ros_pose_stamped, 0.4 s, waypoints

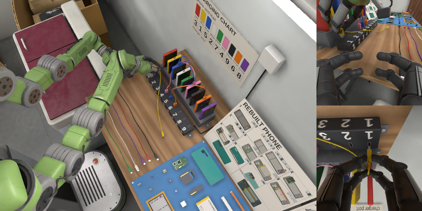R 686 196 87, 67 0 -75, 0 100 0, 2, tips 18 -9 145, 18 10 146, -18 3 146, -18 -6 146. L 551 270 49, 33 -90 -28, -94 -34 0, 24, tips 18 20 131, 18 -20 131, -18 -19 130, -18 20 130. Base. Camera 366 -433 1172, 19 37 -91, 87 -49 -2
right_pose: {position: {x: 0.6857, y: 0.1958, z: 0.0867}, orientation: {x: -0.002, y: 0.934, z: -0.001, w: 0.356}}
right_gripper: {position: 0.0020}
right_thumb: {thumb_x: 0.0182, thumb_y: -0.0085, thumb_z: 0.1452}
right_index: {index_x: 0.0184, index_y: 0.0095, index_z: 0.1456}
right_middle: {middle_x: -0.0184, middle_y: 0.0028, middle_z: 0.1464}
right_ring: {ring_x: -0.0184, ring_y: -0.0063, ring_z: 0.1464}
left_pose: {position: {x: 0.5513, y: 0.2701, z: 0.0486}, orientation: {x: 0.653, y: -0.460, z: 0.493, w: 0.345}}
left_gripper: {position: 0.0241}
left_thumb: {thumb_x: 0.0182, thumb_y: 0.0203, thumb_z: 0.1308}
left_index: {index_x: 0.0184, index_y: -0.0198, index_z: 0.1306}
left_middle: {middle_x: -0.0184, middle_y: -0.0193, middle_z: 0.1303}
left_ring: {ring_x: -0.0184, ring_y: 0.0198, ring_z: 0.1303}
base: {forward: 0.0000, left: 0.0000, turn_left: 0.000}

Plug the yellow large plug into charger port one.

right_pose: {position: {x: 0.6858, y: 0.1958, z: 0.0866}, orientation: {x: -0.002, y: 0.934, z: -0.001, w: 0.356}}
right_gripper: {position: 0.0000}
right_thumb: {thumb_x: 0.0183, thumb_y: 0.0199, thumb_z: 0.1272}
right_index: {index_x: 0.0184, index_y: -0.0311, index_z: 0.1163}
right_middle: {middle_x: -0.0184, middle_y: -0.0384, middle_z: 0.1124}
right_ring: {ring_x: -0.0184, ring_y: 0.0361, ring_z: 0.1133}
left_pose: {position: {x: 0.5512, y: 0.2702, z: 0.0485}, orientation: {x: 0.653, y: -0.460, z: 0.493, w: 0.345}}
left_gripper: {position: 0.0238}
left_thumb: {thumb_x: 0.0182, thumb_y: 0.0202, thumb_z: 0.1308}
left_index: {index_x: 0.0184, index_y: -0.0194, index_z: 0.1306}
left_middle: {middle_x: -0.0184, middle_y: -0.0194, middle_z: 0.1302}
left_ring: {ring_x: -0.0184, ring_y: 0.0199, ring_z: 0.1302}
base: {forward: -0.0001, left: 0.0000, turn_left: 0.000}
